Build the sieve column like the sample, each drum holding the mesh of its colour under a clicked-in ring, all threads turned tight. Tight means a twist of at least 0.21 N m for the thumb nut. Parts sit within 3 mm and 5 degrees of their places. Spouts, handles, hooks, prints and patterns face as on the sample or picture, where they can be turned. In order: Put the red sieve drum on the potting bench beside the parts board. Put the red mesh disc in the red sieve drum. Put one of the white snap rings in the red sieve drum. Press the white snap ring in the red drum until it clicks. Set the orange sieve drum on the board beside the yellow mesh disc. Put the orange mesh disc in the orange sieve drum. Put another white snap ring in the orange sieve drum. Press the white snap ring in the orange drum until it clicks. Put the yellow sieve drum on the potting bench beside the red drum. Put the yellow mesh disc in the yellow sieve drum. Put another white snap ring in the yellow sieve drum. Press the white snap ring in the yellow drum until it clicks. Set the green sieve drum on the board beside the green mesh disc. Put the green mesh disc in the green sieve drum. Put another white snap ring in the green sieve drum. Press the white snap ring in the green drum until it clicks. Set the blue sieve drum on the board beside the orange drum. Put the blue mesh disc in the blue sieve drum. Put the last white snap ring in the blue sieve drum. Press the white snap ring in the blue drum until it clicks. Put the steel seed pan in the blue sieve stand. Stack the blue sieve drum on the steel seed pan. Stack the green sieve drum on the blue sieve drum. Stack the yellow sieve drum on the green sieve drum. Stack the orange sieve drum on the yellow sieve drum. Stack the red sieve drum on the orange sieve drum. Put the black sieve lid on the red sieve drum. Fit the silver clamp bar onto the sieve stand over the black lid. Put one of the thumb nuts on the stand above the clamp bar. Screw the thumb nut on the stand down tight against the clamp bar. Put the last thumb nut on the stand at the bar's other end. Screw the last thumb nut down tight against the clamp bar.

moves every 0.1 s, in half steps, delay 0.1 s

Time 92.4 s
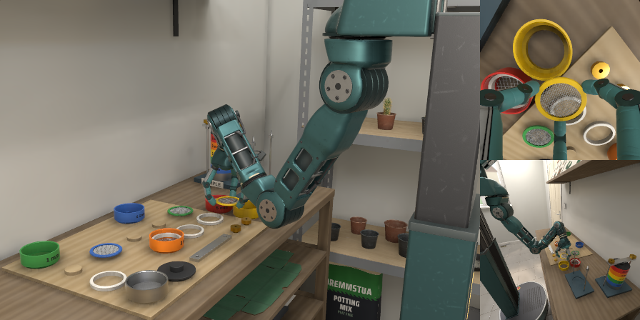C514 R496615583499600499471499404066t500460652i536521652m463521652e525601531

R561500542502522499500i485493496m515493496
R543498531502512499500i485493496m515493496
R521500514i485493496m515493496
Ri485493496m515493496
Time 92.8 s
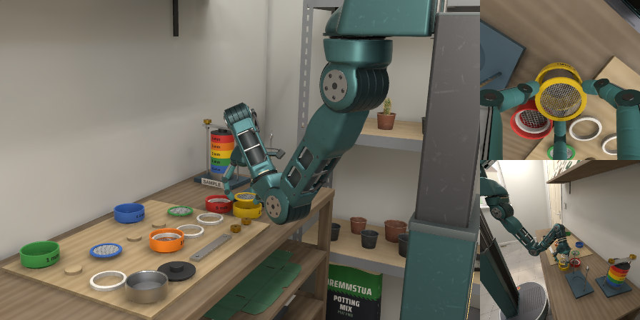C514 R507615591499600500458500409066t500460652i536521652m463521652e529601535

Ri485493496m515493496
Ri485493496m515493496
R500500500i485493496m515493496
R498506501i485493496m515493496
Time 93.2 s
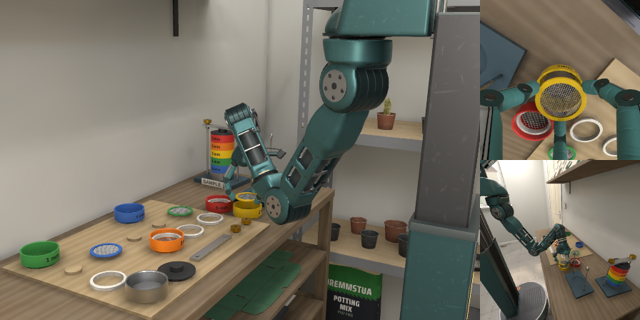C514 R507615591500600500458500409066t500460652i536521652m463521652e530601536

R498514501i485493496m515493496
R498518501i485493496m515493496
R499516502i485493496m515493496
Ri485493496m515493496
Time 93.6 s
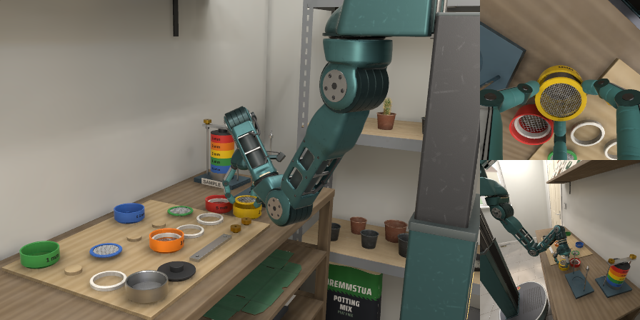C514 R507618592500600500458500409066t500460652i536521652m463521652e530602535

R500504500i485493496m515493496
Ri485493496m515493496
Ri485493496m515494496
Rt500508499i488495498m512495498
Rt500503499i496498499m504498499
Rt500499500i501500500m499500500
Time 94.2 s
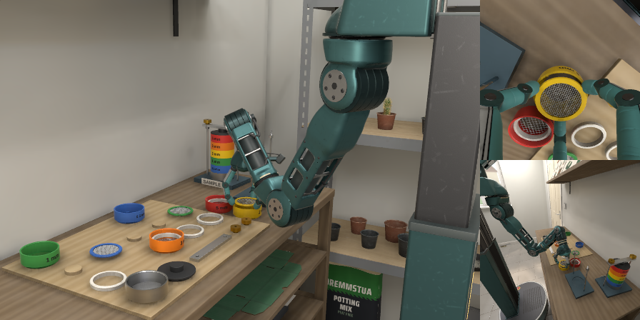C514 R507619592500600500458500409069t500459652i537522652m462522652e531602534

Rt500499500i501501500m499501500
Rt500498500i501501500m499501500
Rt500498500i502501500m498501500
Rt500493500i505503500m495503500
hold
Ri503502500m497502500
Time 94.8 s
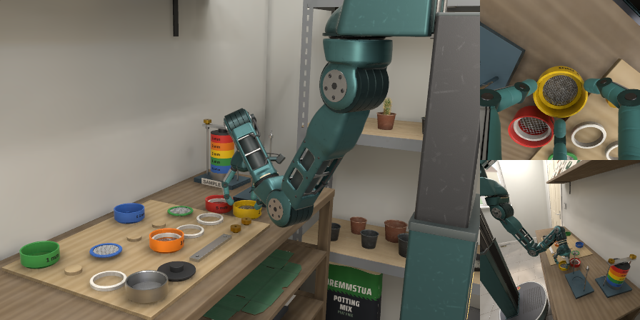C514 R507619592500600500458500409077t500454652i541523652m459524652e531602534

hold
R500496500
R495486497500498500500
R487474491500494500500
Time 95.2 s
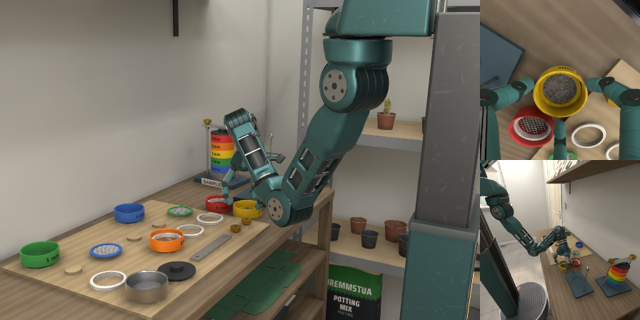C514 R507618592500600500458500409082t500451652i542525652m457525652e530602534

R471478480500484500500
R457486469500474500500
R452496466500466500500
R452500466500462500500
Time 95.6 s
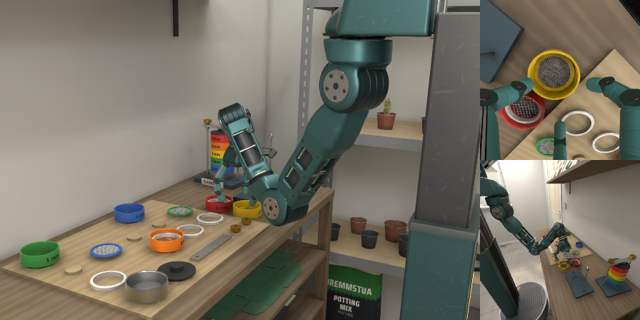C514 R500614587500600500471500404082t500451652i542525652m457525652e527601534

R455504468498462501500
R455506470498462501500
R453508468500462500500
R452510465500464500500
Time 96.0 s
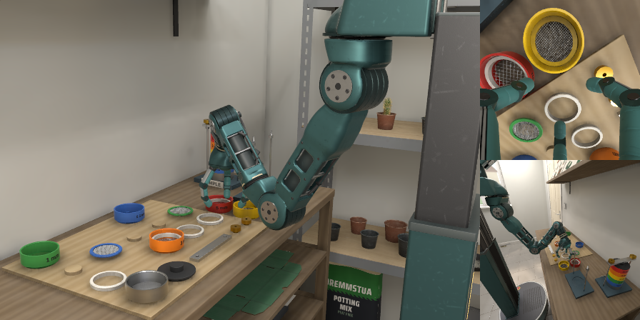C514 R491615580500600500499500400082t500451652i542525652m457525652e525602530

R455512468501474502500
R465512475501486502500
R479506487500494500500
R493502496
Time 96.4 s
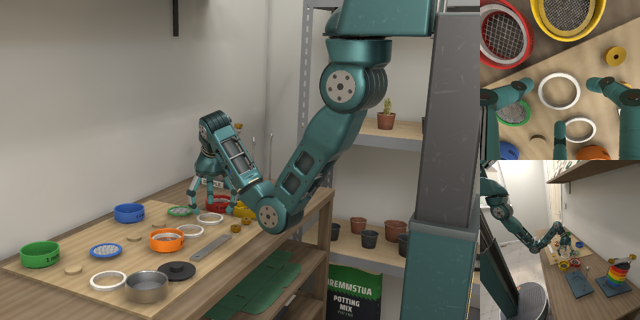C514 R482617574500600500515500401082t500451652i542525652m457525652e524603526

hold
hold
R501510502
R501522502499500502500
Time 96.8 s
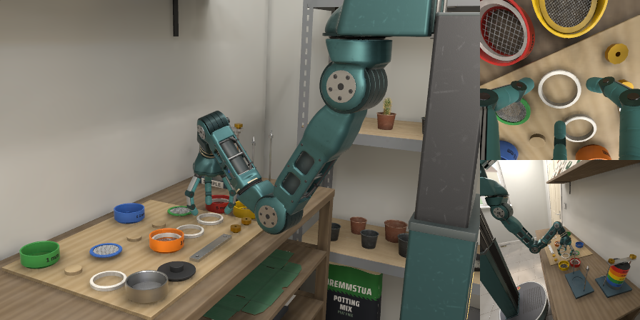C514 R482617574500600500515500401082t500451652i542525652m457525652e524603526

R500528500
R502526499
R500522500
R500516500
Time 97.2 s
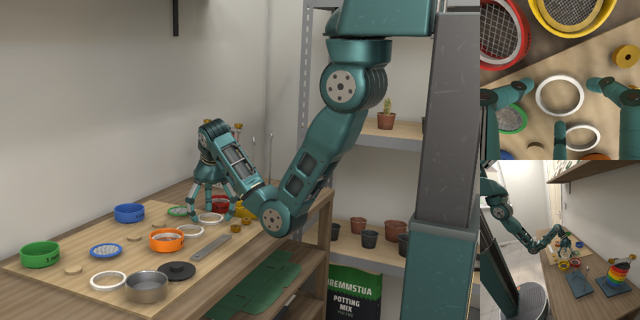C514 R482623574499600499516500401082t500451652i542525652m457525652e526604524

R500510500
R500504500
hold
hold
Rt500506500i495497501m505497500
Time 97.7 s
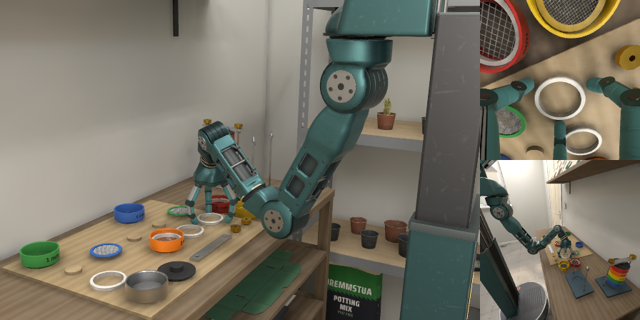C514 R482624575499600499516500401082t500451652i543525652m457525652e527605524

Rt500511500i490494500m510494500
Rt500512500m510494500
Rt500511500i490494500m510494500
Rt500501500i498499500m502499500
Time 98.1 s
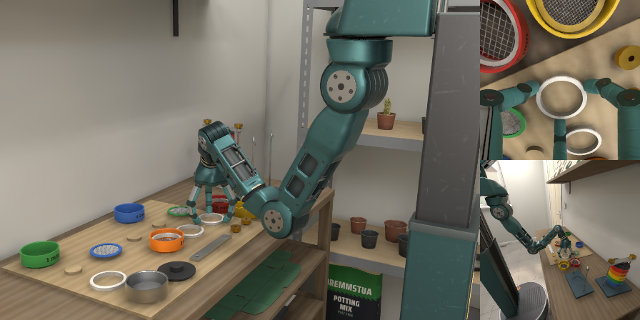C514 R482624575499600500516500401068t500460653i538522652m463521653e527605524

Rt500504498i494497499m507496498
R500498500t500505498i493496498m508496498
R503482503
R516466510
R534456521500504500500i493496499
R555460536500506500500
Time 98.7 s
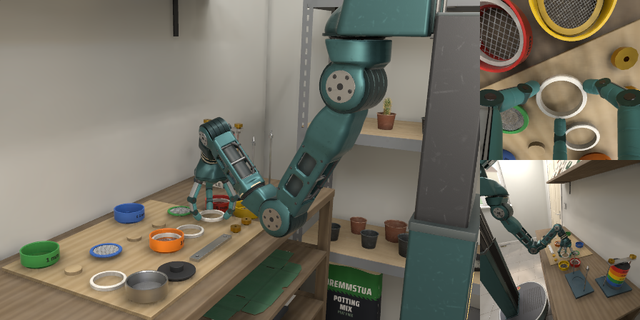C514 R483621575499600500515500401068t500460652i538522652m464521653e526604525

R571472547500508500500
R579486553499510498500
R576494552499508498500
R563500543500506500500
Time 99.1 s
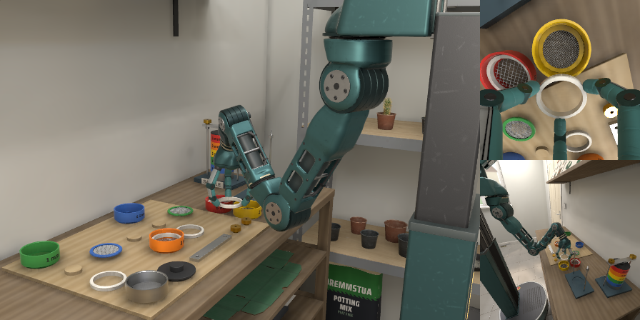C514 R496614584499600499510499400068t500460652i538522652m464521653e529603531

R547502532
R529500518
R512500507
hold
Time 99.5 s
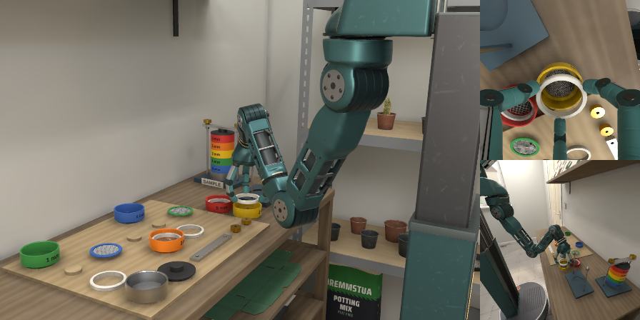C514 R507614591499600499507499400068t500460652i538522652m464521653e534603535

hold
hold
R496508501
R494516502
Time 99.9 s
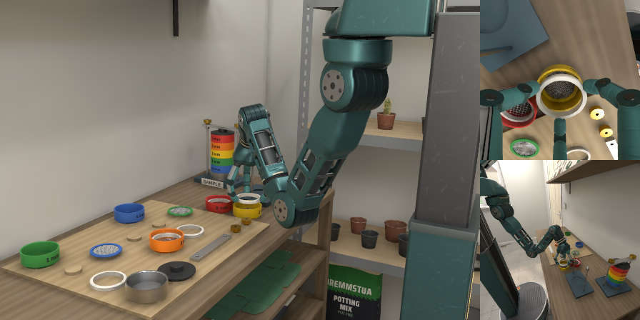C514 R507615592499600499507500400068t500460652i538522652m464521653e534603534

R496520501
R498518499
hold
hold
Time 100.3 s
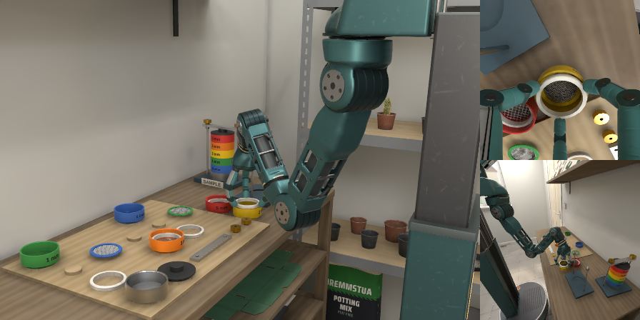C514 R507618592499600499507499400068t500460652i538522652m464521653e535604533

R500500500
hold
Rt500504499i495497499m505497499
Rt500501500i498499500m502499500
R500500500t500499500i501500500m499500500
Rt500499500i501501500m499501500
Rt500498500i502501500m498501500
Rt500497500i502501500m498501500
Rt500496500i503502500m497502500
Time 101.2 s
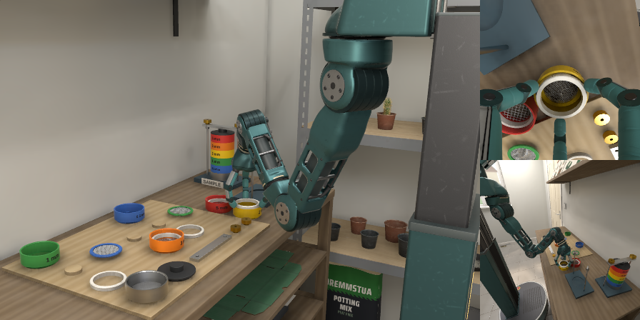C514 R507619592499600499507499400072t500458652i540523652m462522653e535604533

Rt500496500i502501500
Rt500497500i501500500
Ri499500500
hold
R500496500
R500492500
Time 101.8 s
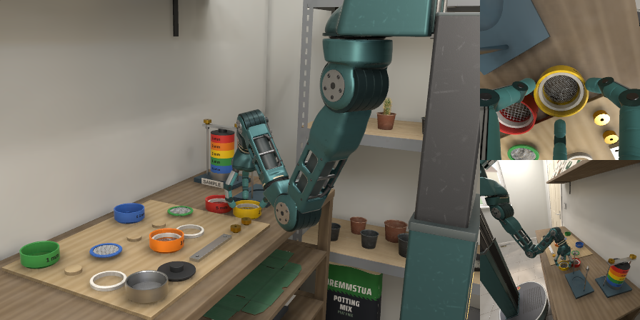C514 R507619592499600499507499400078t500453652i541524652m459523653e535604533

R500492500
hold
hold
hold
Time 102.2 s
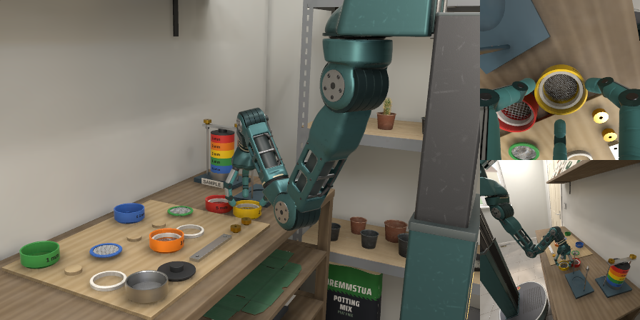C514 R507617592499600499507499400078t500453652i541524652m459523653e535604533

R501500502t500506500i495497500m505497500
R499500504t500511500i490494500m510494500
R500500506t500512500i490494500m511494500
R500500506t500512500i490494500m511494500
R500500508t500505499i494497499m506496498
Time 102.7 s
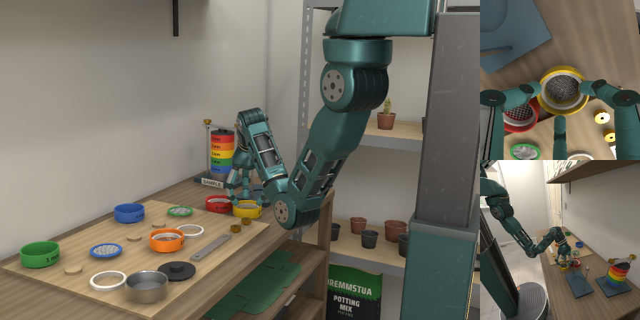C514 R506617593499600499507499400057t500464652i532519652m468518653e535604534

R501500510t500518494i477487491m523487490
R501500510t500502500i497498500m502499500
R501500510502500499500t500509497i489494496m511494496
R500500513t500494503i508504504m491505504
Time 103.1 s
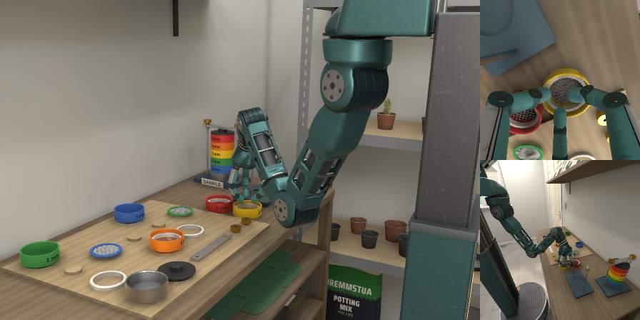C514 R507617595499600499507499400029t500475650i519511649m481511649e534603535

R500500513
R500500513
R501500510
R500500508499500498500m499501501
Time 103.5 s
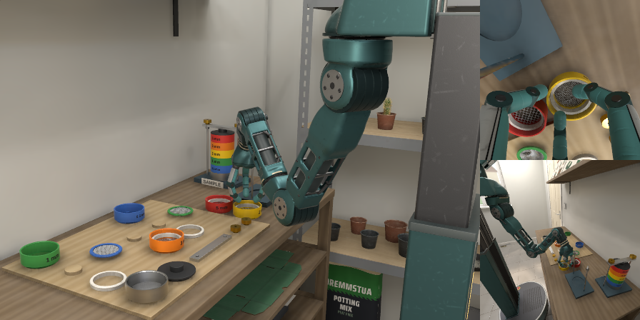C514 R507617597499600500507500400041t500471652i525514652m475514652e534602536

R500500506t500499500
R499500504
R499500504
R501506502
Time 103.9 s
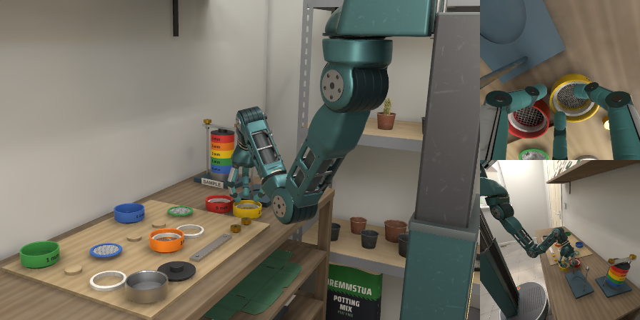C514 R507617599500600500507500400043t500470652i525515652m474515653e534602537

R500512500
R500518500
R500520500
R500520500
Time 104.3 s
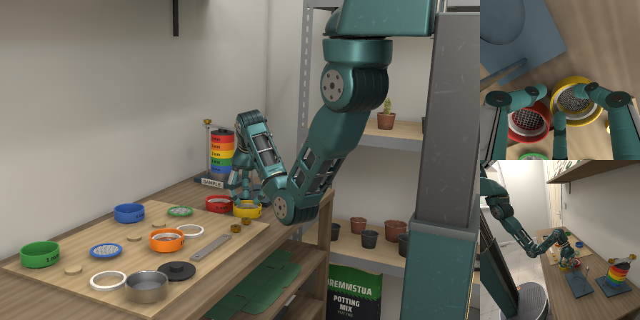C514 R507620599500600500507500400043t500470652i525515652m474515653e534602536

R500520500
R500526500
R500532500
R500536500
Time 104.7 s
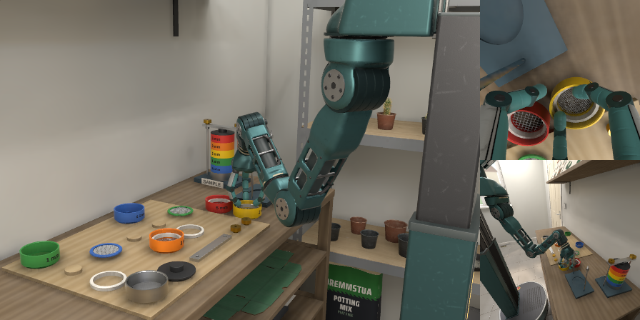C514 R507621599500600501507501400041t500470652i525514651m475514651e535603536

R501540502i502501502
R501540502i502501503m498501502
R501538502m498501503
R501528502i503502504
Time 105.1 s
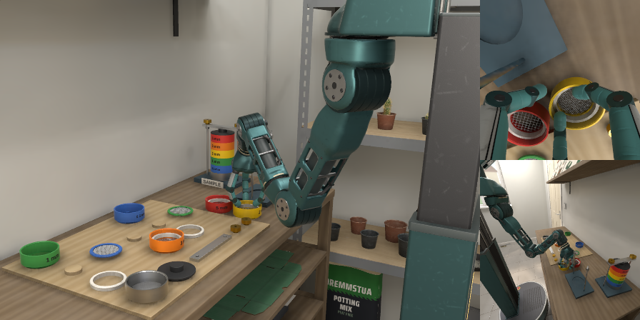C514 R507621599499600501507501400041t500470652i524514650m475514650e535603535

R501516502m498501504
R500504500i504502504m497502504
R502496499
R501488498
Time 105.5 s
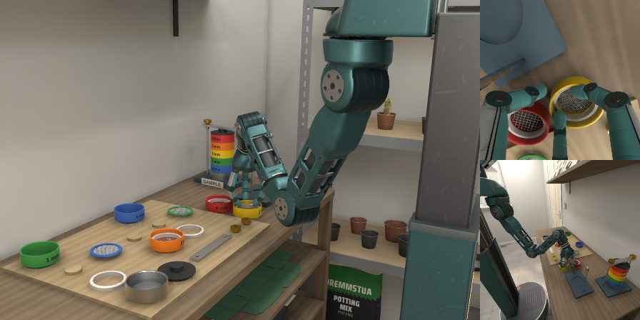C514 R506621599500600499507499400041t500470652i524514653m476514653e535603536

R501482496
R500478494m499500499
R500480494i499499498m501499498
Ri498499498
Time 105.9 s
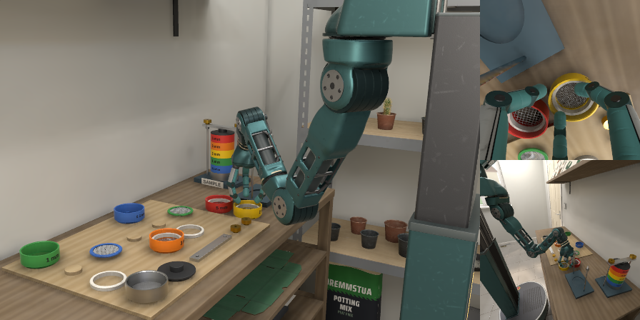C514 R507617598500600500507500400045t500470652i528516655m473516654e534602537

R500496500
hold
hold
R494488495t500497500i502501500m498501500
R484480488t500492500i507504500m493504500
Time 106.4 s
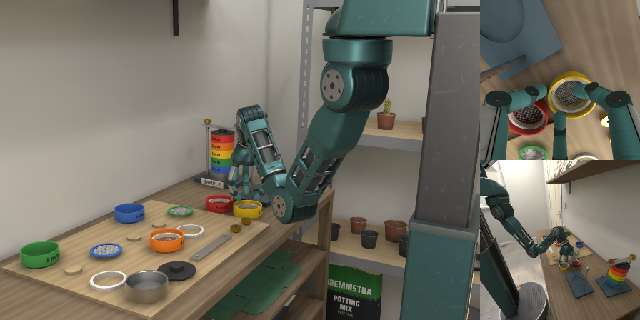C514 R507616598500600500507500400043t500470652i526515653m474515653e534602537

R462482472501496502500t500487500i512507500m488507500
R440492455501492502500t500483500i515509500m485509500
R425498439501490502500t500483500i516509500m484509500
R415498432501488504500
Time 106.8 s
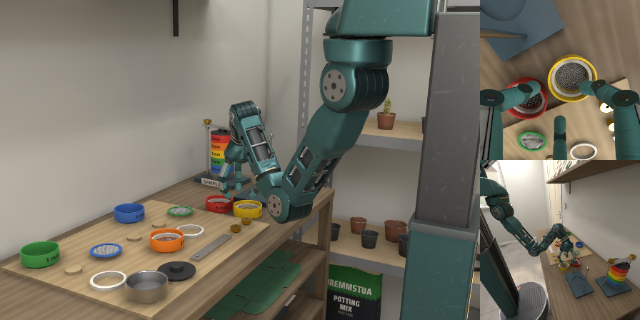C514 R500613592500600500510500400067t500458652i536521653m464521653e530601536

R412498431501486504500
R413498432501484504500
R413498432501484504500
R410498431501484504500
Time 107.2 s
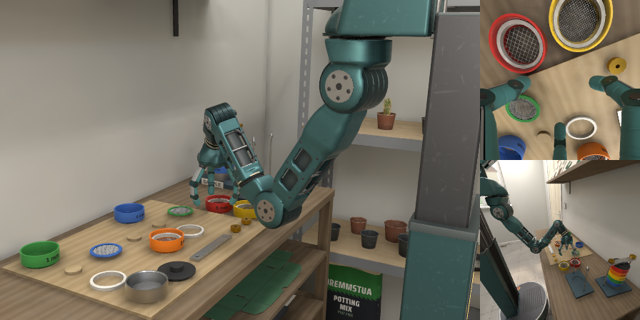C514 R481612578497600501520502402091t500446652i546527653m453527653e522601529

R410498431501482504500
R412498431502480506500
R412498431502480506500
R412498431502480506500
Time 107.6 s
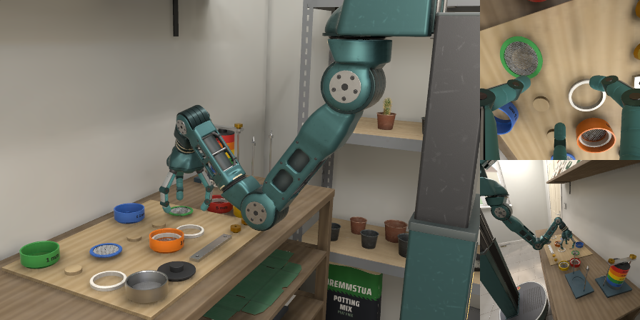C514 R462612564494600502532504405092t500446652i547527653m453527653e514599523

R411498433500480506500
R412498431500480506500
R412498431502480506500
R412500431502480506500
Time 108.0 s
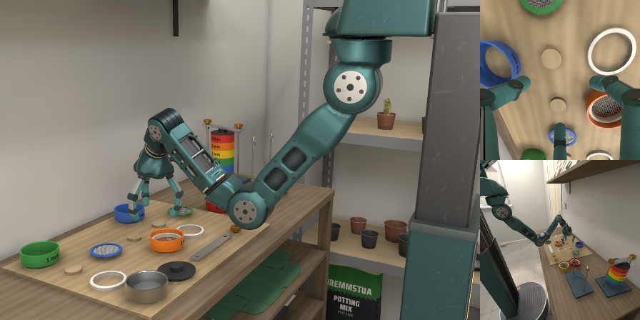C514 R444612549491600502545506411092t500446652i547527653m453527653e506596516

R413502432502480506500
R411502433502482506500
R413502432502482506500
R412504431502484506500
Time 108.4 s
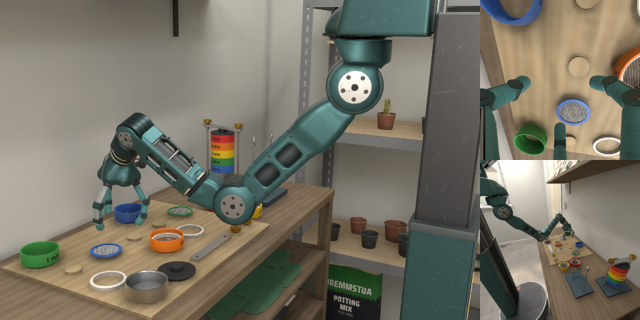C514 R425612535488599502557509418092t500446652i547527653m453527653e498590510

R413504432502484506500
R413504432501486504500
R416504436499488504500
R421504440499490504500
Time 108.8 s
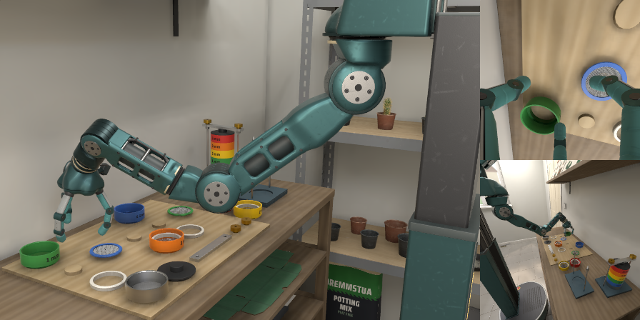C514 R406613521485599502566512426092t500446652i547527653m453527653e488580504

R438504454
R457502469501498504500
R479500486
hold
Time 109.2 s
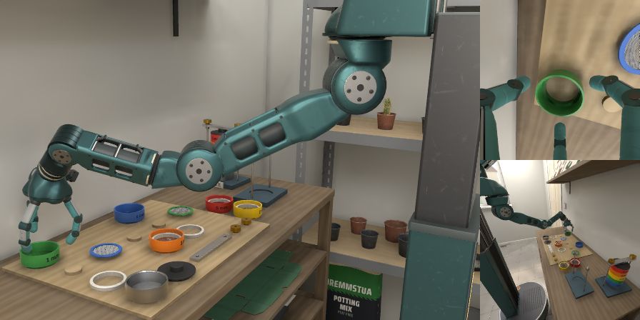C514 R393614510483599501569513429092t500446652i547527653m453527653e480568499

hold
hold
hold
R499514498500498500500
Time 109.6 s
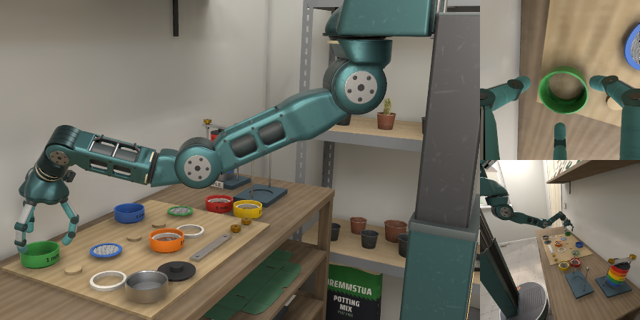C514 R392614510482598501569513429092t500446652i547527653m453527653e480567498

R499530496
R501538496
R499534498
R500520500
